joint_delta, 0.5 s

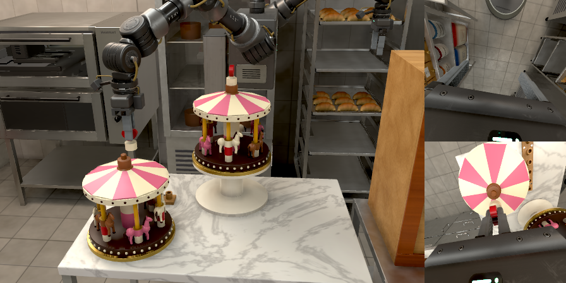R joints 33 136 -137 69 6 58 60, -235 -775 324, 0 0 -100, -5 100 0, 12. L joints 131 -10 -115 70 -74 48 168, 526 -25 417, 0 0 -100, 0 100 0, 110. Torso joints 879. Base. Camera 162 -1761 755, -16 90 -40, 99 16 -2

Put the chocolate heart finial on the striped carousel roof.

R543494459461495510473497 L500501501502500499501500 B500500500
